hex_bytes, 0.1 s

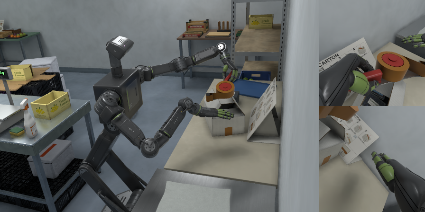R 231 843 1499, 31 95 4, 94 -31 12, 30, tips 55 104 74, 27 143 96, 5 153 102, -18 145 98, -40 123 85. L 358 716 1812, -33 88 -35, -73 -1 68, 15, tips 15 -30 124, 19 -62 126, 4 -60 126, -12 -53 121, -27 -56 108. Base. Camera 1845, -4 42 90, 100 9 0

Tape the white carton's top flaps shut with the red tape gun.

804807806800800800B0C8008008008008008008008008008008008008008008007F37FD800800800800FE6800800800800800800800800800800800800800800800821943853
